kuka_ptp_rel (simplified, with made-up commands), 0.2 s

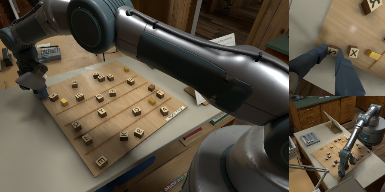R joints -15 72 42 0 63 -83, 777 203 28, 5 1 -100, -99 -15 -5, 27. Torso joints 222. Base. Camera 105 313 514, 51 -55 -66, -72 -70 3

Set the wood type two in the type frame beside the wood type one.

PTP_REL {A1 -0.04, A2 -0.75, A3 0.39, A4 0.00, A5 0.35, A6 0.04}
GRIP(18.4)
